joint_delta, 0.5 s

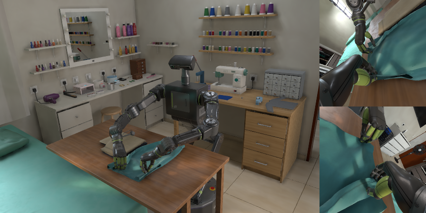R joints 74 9 -68 40 84 -54 -41, 680 -33 803, 12 -1 -99, 50 87 5, 33, tips 15 22 124, 21 71 125, 4 70 125, -12 71 122, -28 75 110. L joints 77 30 -79 56 112 -53 -59, 643 135 819, 14 -11 -98, -34 93 -15, 0, tips 15 -40 125, 21 -52 126, 3 -49 126, -12 -47 122, -28 -49 109. Torso joints 323. Base. Camera 1533 998 1644, -72 -60 -34, -62 78 -5

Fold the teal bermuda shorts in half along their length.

R497509499515498500506486t500507500i500492500m500490500r500490500l500492500 Lt504470485i498517493m502509495r500500500l500500500 B500500500
